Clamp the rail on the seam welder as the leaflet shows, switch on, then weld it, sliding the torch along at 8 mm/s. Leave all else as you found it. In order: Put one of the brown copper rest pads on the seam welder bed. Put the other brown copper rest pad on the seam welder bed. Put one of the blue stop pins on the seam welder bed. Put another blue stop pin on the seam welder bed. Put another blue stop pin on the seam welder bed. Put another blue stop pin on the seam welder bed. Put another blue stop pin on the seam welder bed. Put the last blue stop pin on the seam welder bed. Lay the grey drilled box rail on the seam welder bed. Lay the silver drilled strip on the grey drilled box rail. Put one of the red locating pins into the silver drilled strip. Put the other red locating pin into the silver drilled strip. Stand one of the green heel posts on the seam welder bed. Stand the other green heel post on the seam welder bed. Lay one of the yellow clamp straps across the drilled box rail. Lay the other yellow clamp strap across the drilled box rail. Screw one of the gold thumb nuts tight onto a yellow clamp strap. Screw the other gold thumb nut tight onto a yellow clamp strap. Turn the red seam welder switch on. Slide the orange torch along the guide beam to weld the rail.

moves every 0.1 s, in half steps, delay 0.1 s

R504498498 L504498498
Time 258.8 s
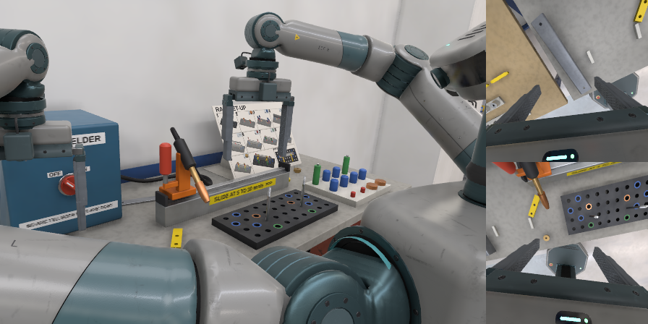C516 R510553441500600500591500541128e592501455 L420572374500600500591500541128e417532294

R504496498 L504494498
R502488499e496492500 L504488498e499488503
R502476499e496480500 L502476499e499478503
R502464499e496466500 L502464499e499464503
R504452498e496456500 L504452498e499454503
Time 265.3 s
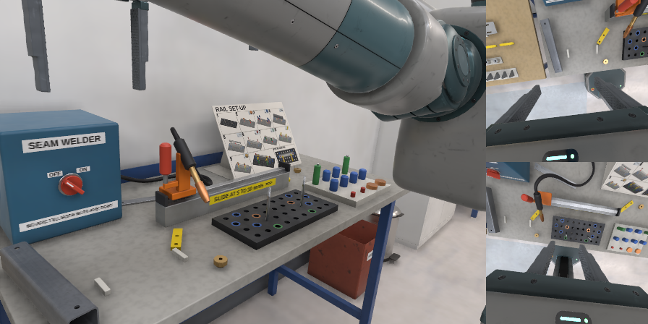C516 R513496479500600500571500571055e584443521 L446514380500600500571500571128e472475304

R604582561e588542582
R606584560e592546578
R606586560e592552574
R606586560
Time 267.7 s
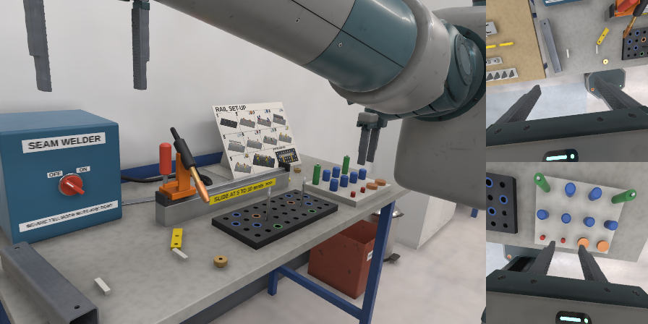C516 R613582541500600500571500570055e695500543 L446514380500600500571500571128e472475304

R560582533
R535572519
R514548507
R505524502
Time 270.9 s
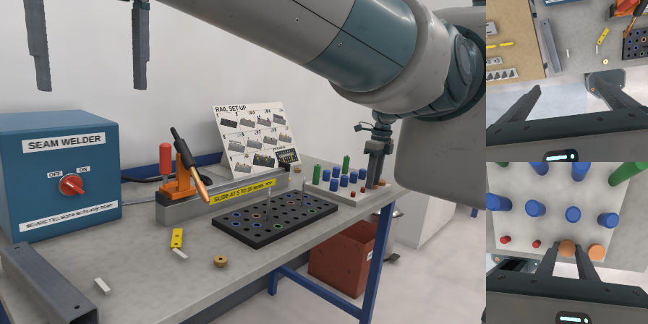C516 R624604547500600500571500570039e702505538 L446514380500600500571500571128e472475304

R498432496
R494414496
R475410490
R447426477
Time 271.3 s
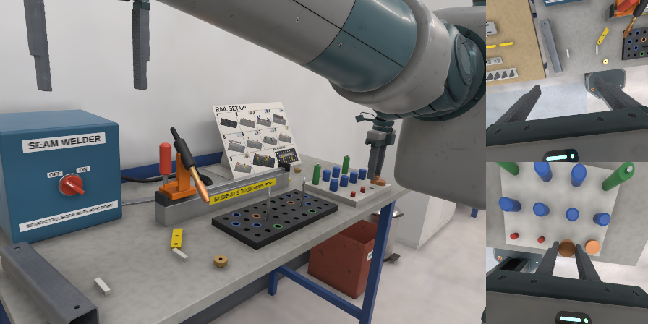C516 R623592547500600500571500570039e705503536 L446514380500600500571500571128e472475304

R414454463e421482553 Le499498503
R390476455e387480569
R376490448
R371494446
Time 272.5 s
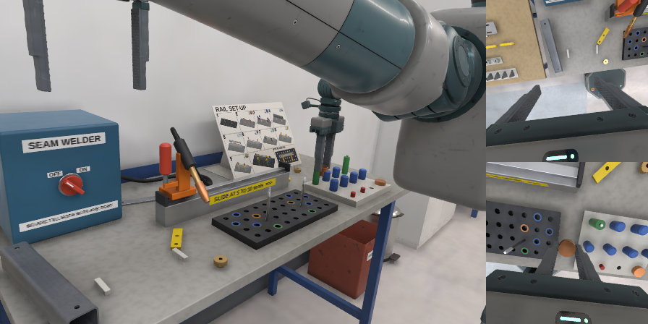C516 R565584524501600500571499570039e637498558 L446514380500600500571500571128e472475304

R371500442e350504483
R374498440e358504476
R382500432e364508469
R392502423e369508462
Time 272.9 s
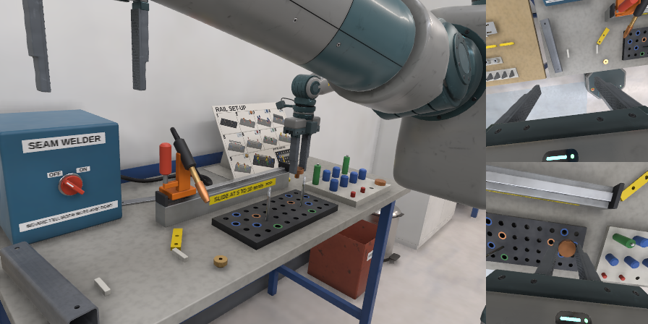C516 R546585515501600500571499570039e618499556 L446515380500600500571500571128e472475304

R406508409e376512457
R418514397e380514453
R426516387
R435518378
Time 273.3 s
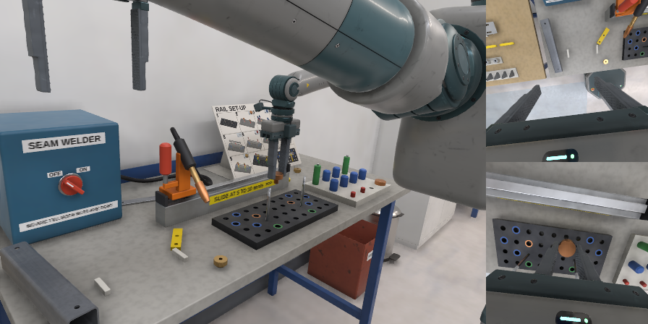C516 R529586502501600500571499570039e597500549 L446514380500600500571500571128e472475304

R443522381
R451530388
R463540413
R479550446
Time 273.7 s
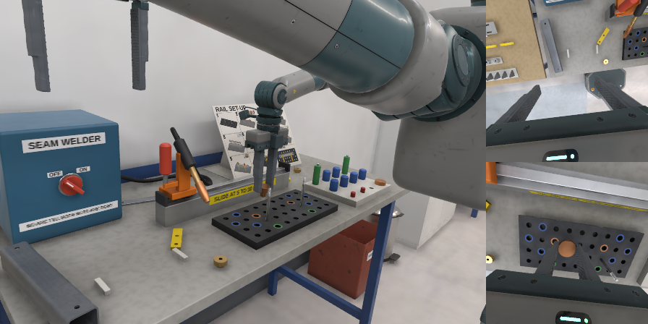C516 R519590482501600501571499570039e579504539 L446514380500600500571500571128e472475304

R492546475
hold
hold
hold
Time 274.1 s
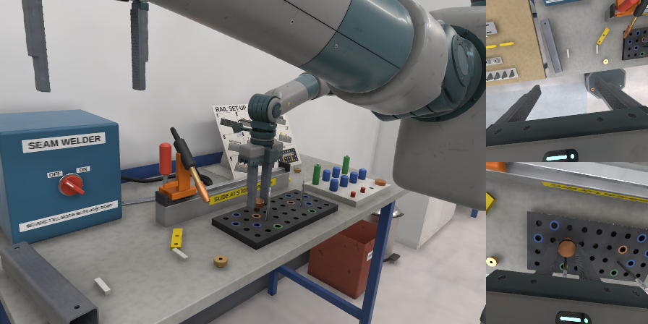C516 R516598475500600500571500570039e573510534 L446514380500600500571500571128e472475304

hold
R502498499
hold
hold
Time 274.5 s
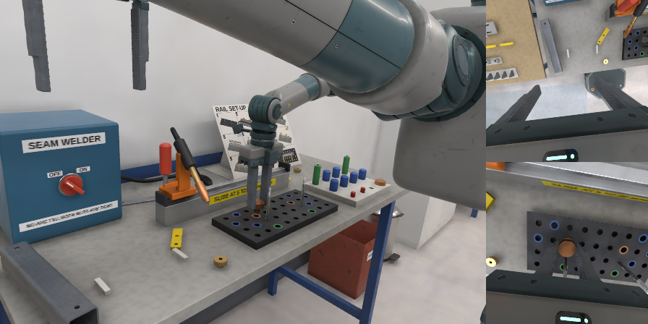C516 R516598475500600500571500570039e573510534 L446514380500600500571500571128e472475304

R505498502
hold
hold
hold
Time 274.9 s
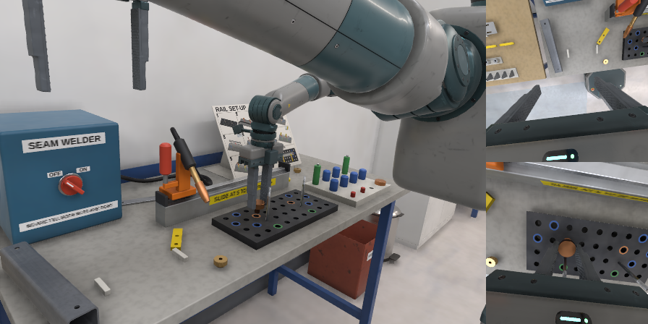C516 R516598475500600500571500570039e573510534 L446514380500600500571500571128e472475304

hold
R500504500
R501512502
R501516502
R501516502
R503516501
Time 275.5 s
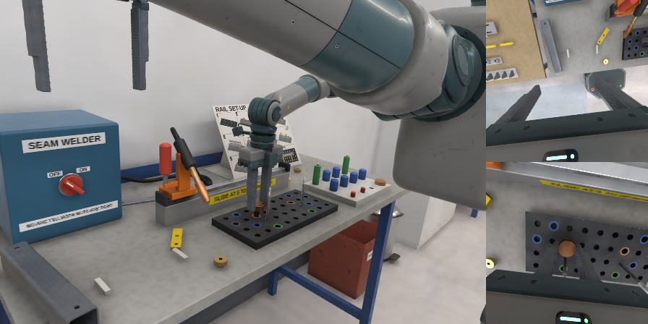C516 R516600475500600500571500570039e573511534 L446514380500600500571500571128e472475304

R502520499
R504522498
R504522498
R502514499
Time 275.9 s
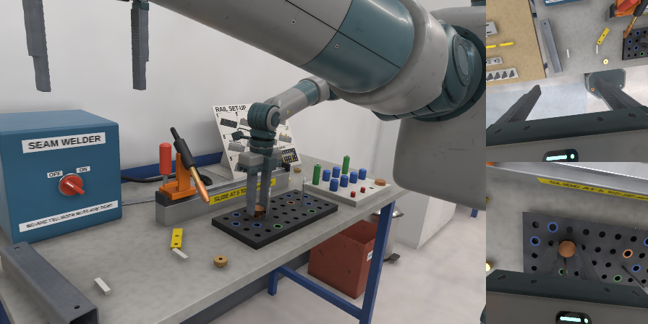C516 R515604476500600500571500570039e573514534 L446514380500600500571500571128e472475304

hold
hold
hold
hold
R502500499500500500517
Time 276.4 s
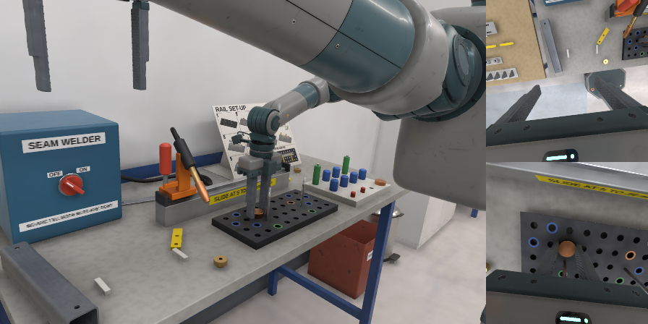C516 R515605476500600500571500570039e573515533 L446514380500600500571500571128e472475304

hold
hold
R504500500
R504486500
R504462500
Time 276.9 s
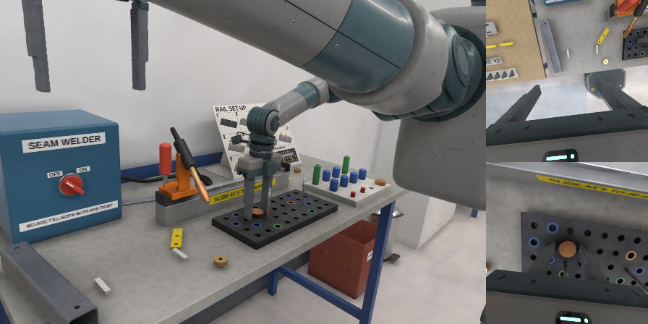C516 R515606475500600500571499570056e573515533 L446514380500600500571500571128e472475304

R503428501
R503398501
R506380504e507420510 Le499498503
R512374507e513416514 Le499498503
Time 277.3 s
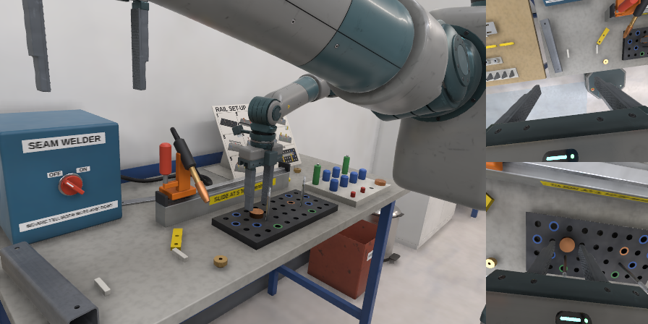C516 R516597476500600500571500570056e573509534 L446514380500600500571500571128e472475304

R528388518e528426522
R550412531e549440534
R573442547499502498500
R594472564499504498500
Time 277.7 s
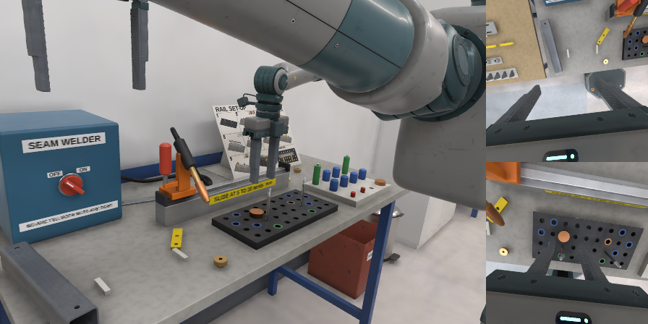C516 R519578478500600500571500570056e578496538 L446514380500600500571500571128e472475304

R610492574499506498500
R618504581500506500500
R623510583500506500500
R625512582e644508551
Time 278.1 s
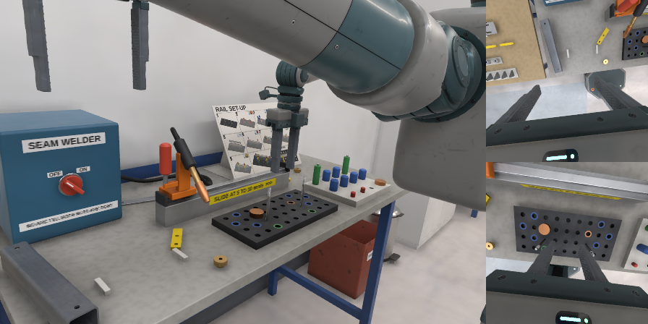C516 R535575489500600500573500568056e595494548 L446514380500600500571500571128e472475304

R625512582499504498500e649504542
R625510582499506498500e656504535
R623510583e660504526
R623510583502506499500
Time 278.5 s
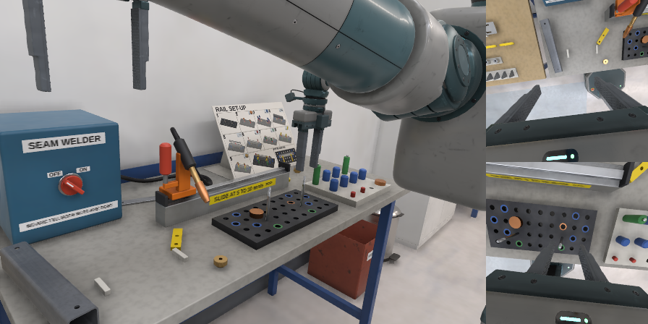C516 R557577505500600499575501566056e627496557 L446514380500600500571500571128e472475304

R625512582
R625512582502506499500
R625512582
R623512583499506498500
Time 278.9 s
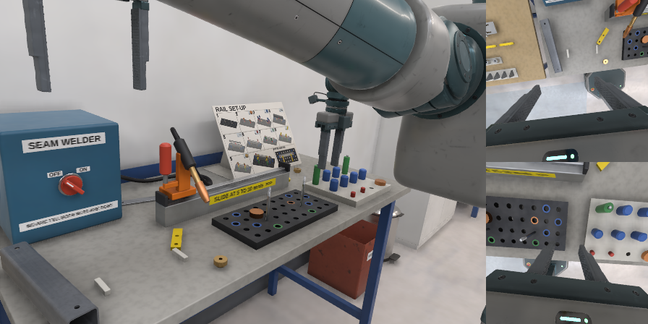C516 R575579517499600500577500564056e649497558 L446514380500600500571500571128e472475304

R623512583
R623510583500506500500
R623510583502506499500
R623510583502506499500
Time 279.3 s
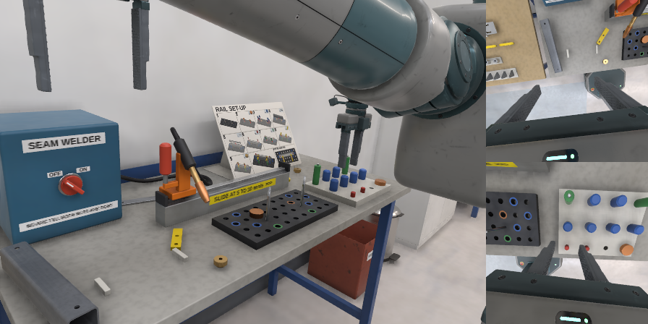C516 R595581531500600499579501562056e677499552 L446514380500600500571500571128e472475304

R623510583
R623512583502504499500
R623514581502506499500
R619518579
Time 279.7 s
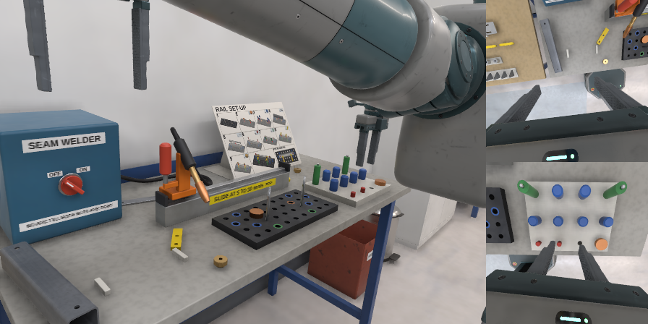C516 R615583545499600499580501560056e699501541 L446514380500600500571500571128e472475304

R603528568502506499500e566512447
R581546554
R555560536
R531566519
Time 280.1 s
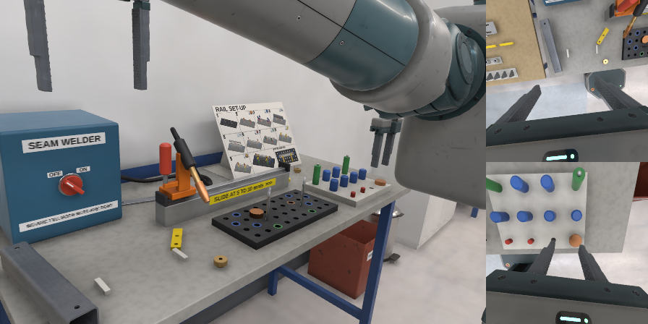C516 R632588557499600500582501557056e712503531 L446514380500600500571500571128e472475304

R514556507
R505534502
R502512499500500500500
hold
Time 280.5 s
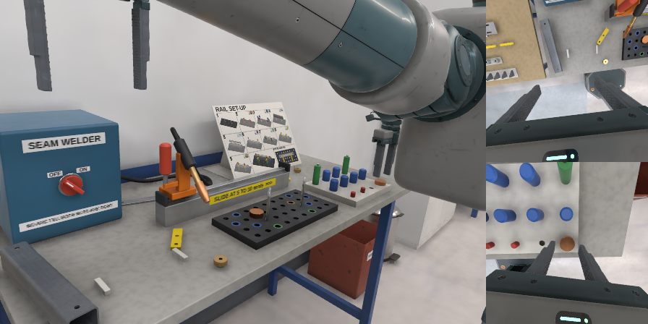C516 R636597560500600500582500557056e712504531 L446514380500600500571500571128e472475304

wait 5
R501498497
hold
hold
hold
R500514500
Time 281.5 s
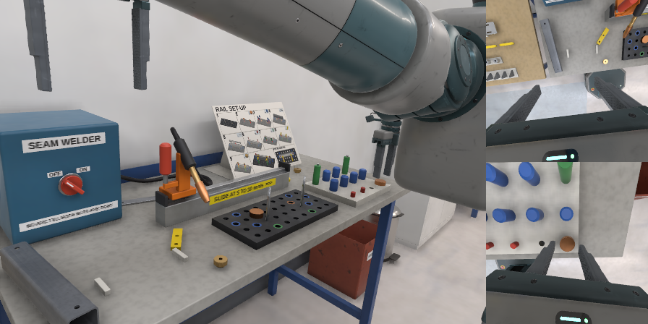C516 R636597559500600500582500557056e712504531 L446514380500600500571500571128e472475304

R500530500
R500542500
R502540499
R500526500
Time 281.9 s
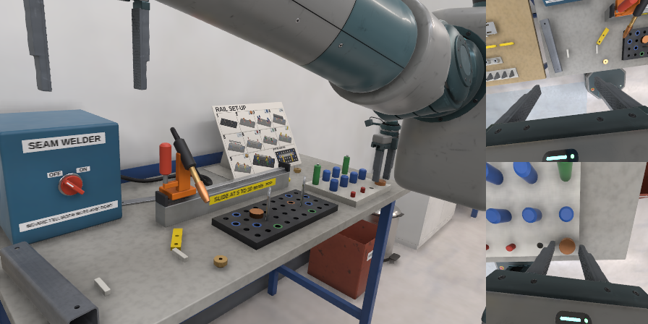C516 R636602560500600499582500557056e711504532 L446514380500600500571500571128e472475304

hold
hold
hold
R502498499502500499460
R502498499502500499460
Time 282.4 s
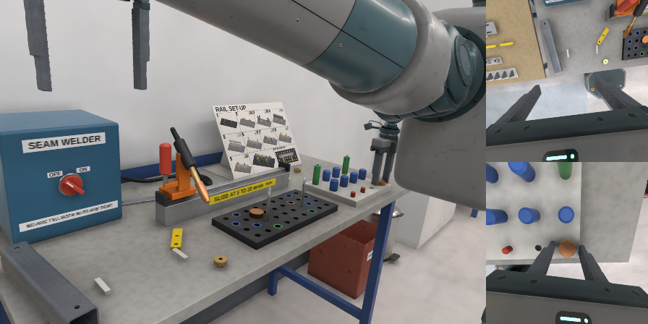C516 R636605560500600500582500557056e710505533 L446514380500600500571500571128e472475304

R502500499500500500460
R501500497500500500490
R501496497500502500490
R501484497500502500490
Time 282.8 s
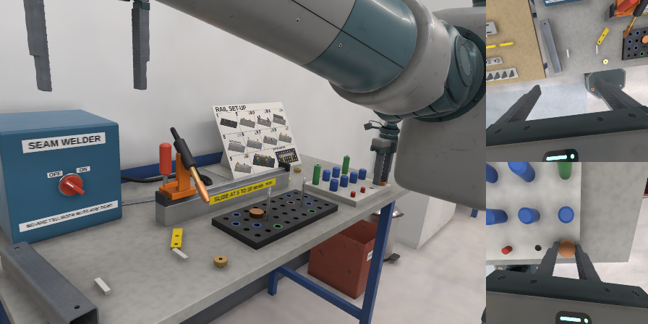C516 R636605560500600500582500557039e710505533 L446514380500600500571500571128e472475304

R502470499
R502454499
R499444498
R495426494
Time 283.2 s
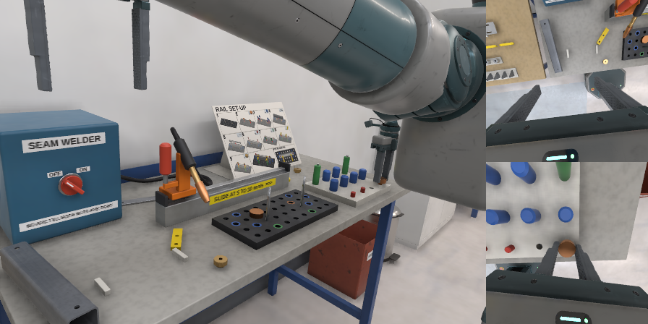C516 R636600560500600500583500556039e711504531 L446514380500600500571500571128e472475304

R486416489
R459426473
R428450455
R400474439
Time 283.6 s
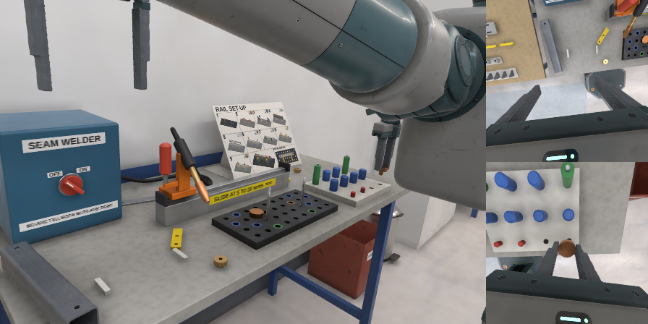C516 R632588557500600500583500556039e710503532 L446514380500600500571500571128e472475304

R387488430
R381494426e399500572
R381496426
R381496426
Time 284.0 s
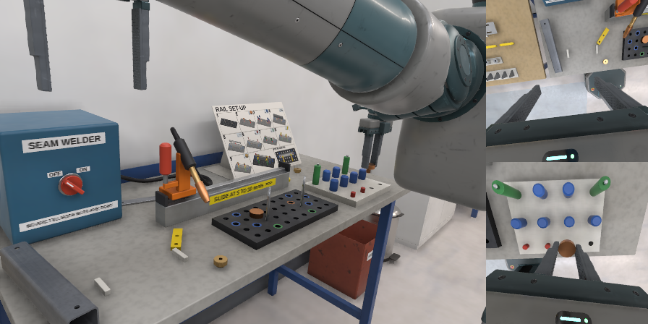C516 R616587548501600500583499556039e699504540 L446514380500600500571500571128e472475304

R381496426
R382498423
R380496424
R380496424e350508542
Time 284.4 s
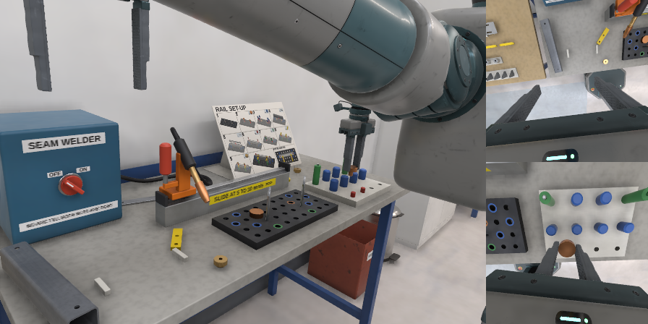C516 R597586536501600500583499556039e678504551 L446514380500600500571500571128e472475304

R381496426e345506533
R381496426e343506524
R381496426e340506514
R381496426e341502505
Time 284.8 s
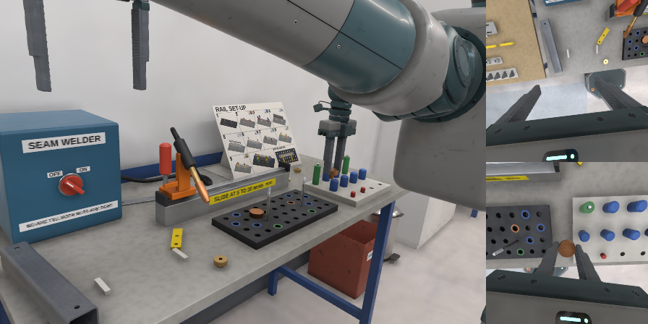C516 R574586522501600500583499556039e646506558 L446514380500600500571500571128e472475304

R383498425
R387500430
R394508435
R417528446
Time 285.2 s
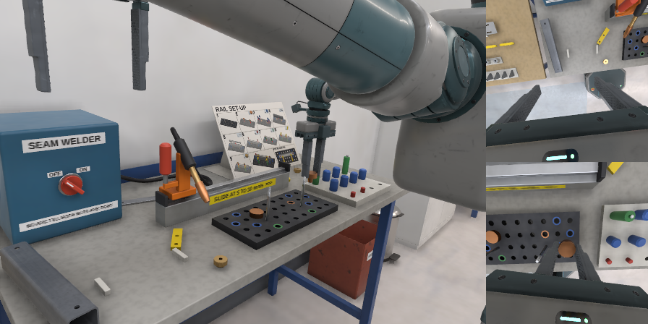C516 R557586512501600500583499556039e627506557 L446514380500600500571500571128e472475304

R441548459
R467560478
R486558489
R496540497
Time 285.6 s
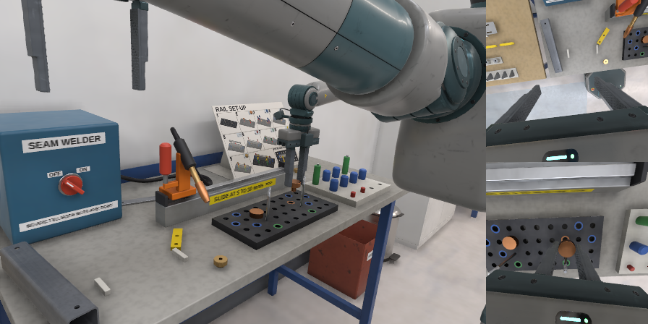C516 R544593504501600500583499556039e612512554 L446514380500600500571500571128e472475304

R502520499
hold
hold
hold
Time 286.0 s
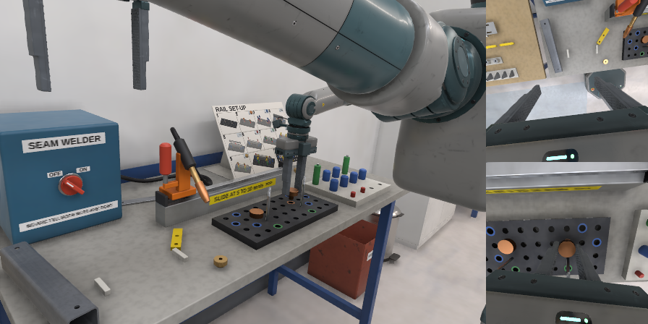C516 R544598504500600500583500556039e611515553 L446514380500600500571500571128e472475304

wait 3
R504498500
hold
hold
R505506502
R505514502
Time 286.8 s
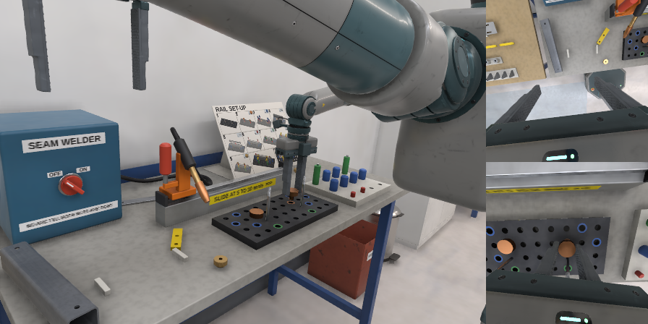C516 R544598504500600500583500556039e611515553 L446514380500600500571500571128e472475304

R505522502
R503524501
R502528499
R504530500
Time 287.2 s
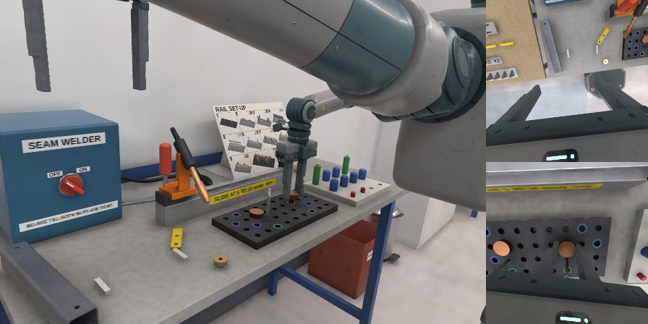C516 R544601504500600500583500556039e612517553 L446514380500600500571500571128e472475304

R504524500
hold
hold
hold
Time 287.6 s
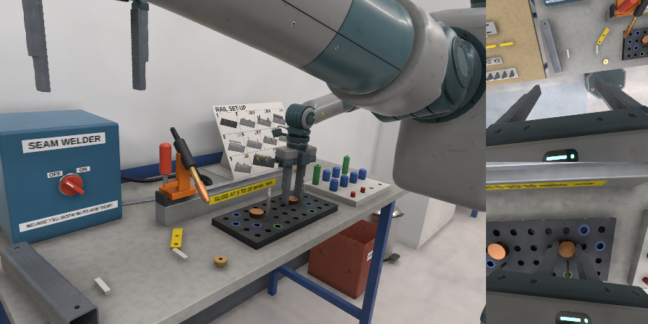C516 R544605504500600500583500556039e612520553 L446514380500600500571500571128e472475304

hold
R504502500500500500512
hold
hold
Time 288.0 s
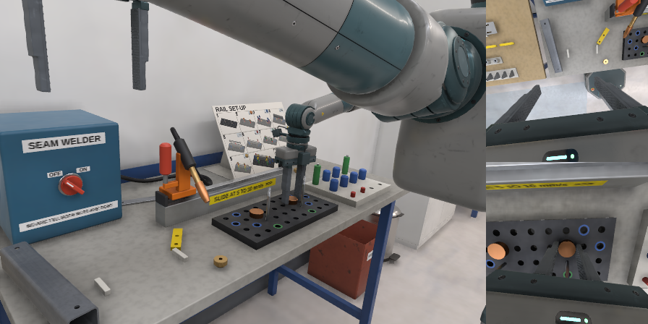C516 R544606504500600500583500556051e612520553 L446514380500600500571500571128e472475304

hold
R502494499
R502472499
R505450502
R526436518e526454512
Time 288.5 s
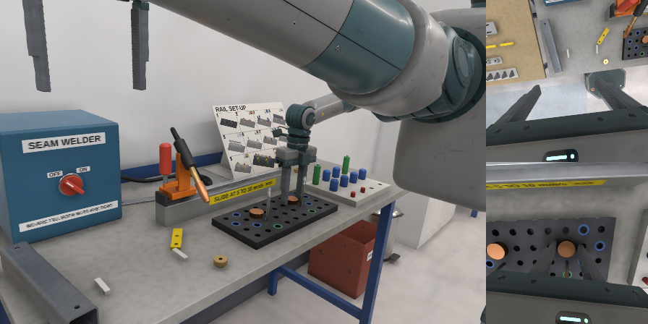C516 R544605504500600500583500556051e612519553 L446514380500600500571500571128e472475304

R551438538
R581448559
R602458576500500500500
R613464584
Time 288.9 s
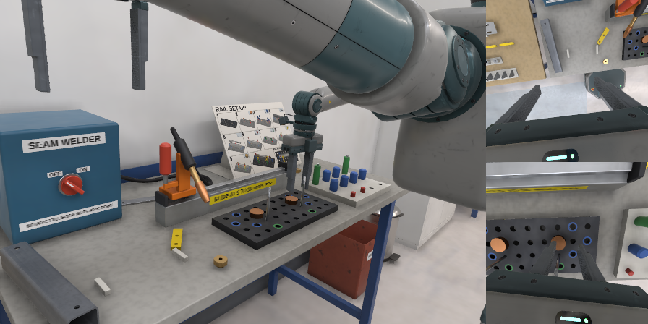C516 R550595509500600500583500556051e620512556 L446514380500600500571500571128e472475304

R616466587
R615468585e653468501
R615470585
R609474581
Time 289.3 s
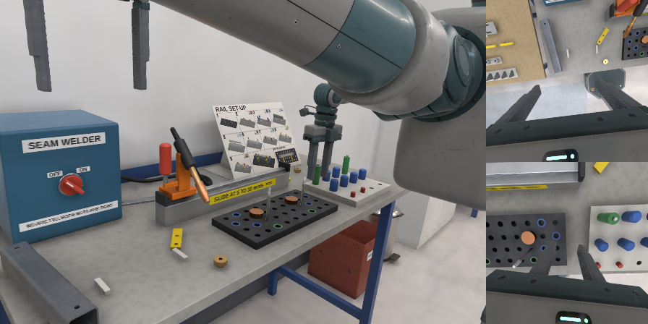C516 R571589525499600500583501556051e652506557 L446514380500600500571500571128e472475304

R601486574
R574508553
R544530532502498499500
R519532511
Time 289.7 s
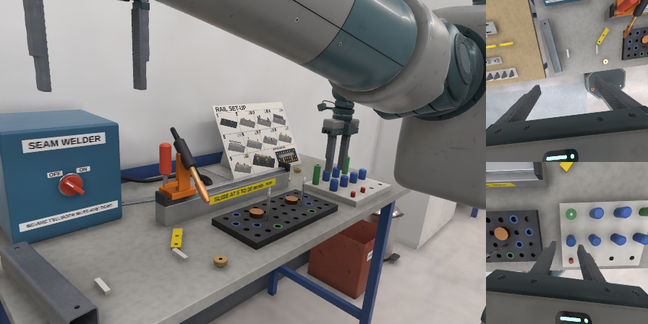C516 R585587535499600500583501556051e667505555 L446514380500600500571500571128e472475304

R505520502
hold
hold
hold
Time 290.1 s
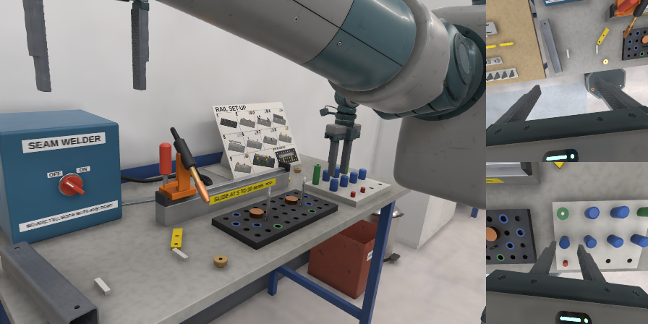C516 R587591537500600500582500557051e669506554 L446514380500600500571500571128e472475304

hold
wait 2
R500500500
hold
hold
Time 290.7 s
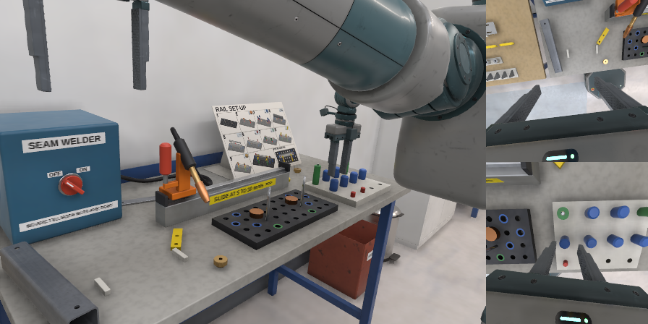C516 R587591537500600501582500557051e669506554 L446514380500600500571500571128e472475304

R502498499
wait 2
R496516495498502501494
R492534493
R493550494
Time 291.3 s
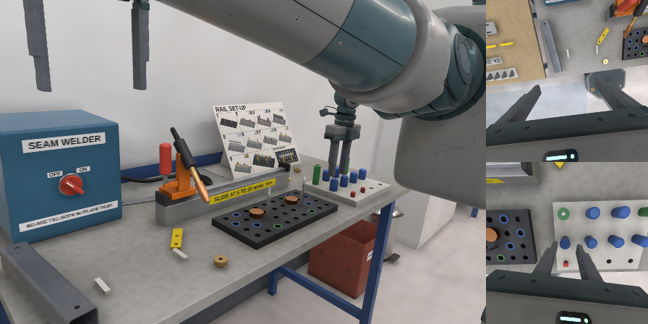C516 R586592537500600500582500557045e668507554 L446514380500600500571500571128e472475304

R498554496
R502554499e487520502
R504548498e487516502
R502532499
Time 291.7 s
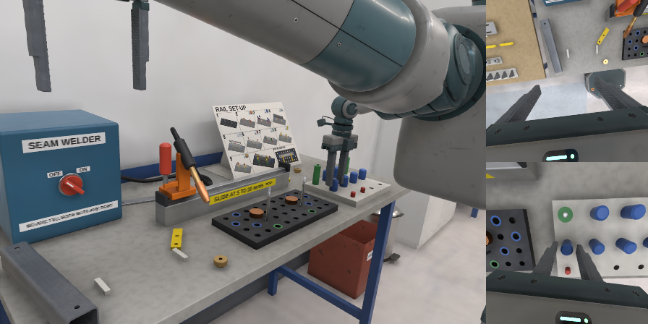C516 R586602536500600500583500557045e665511555 L446514380500600500571500571128e472475304

R502516499
hold
hold
hold
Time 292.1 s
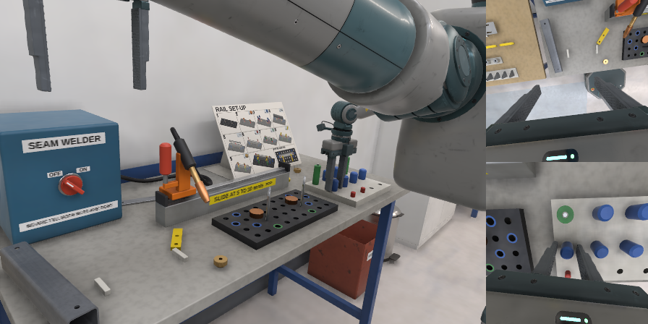C516 R586605536500600500582500557045e665512555 L446514380500600500571500571128e472475304

R502498499500500500460
R502498499500500500460
R502498499500500500460
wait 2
R502500499500500500490
R502496499500500500490
